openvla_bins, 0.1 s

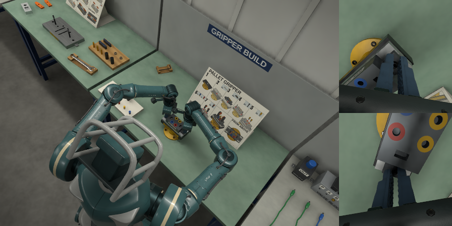R 88 94 1352, -11 57 82, 18 -80 58, 9. L -16 10 1397, -12 56 82, 18 -80 57, 8. Base. Camera 1253, 11 -56 -82

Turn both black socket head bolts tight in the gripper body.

128 128 128 122 152 161 0 129 127 128 122 151 163 1 128 128 128
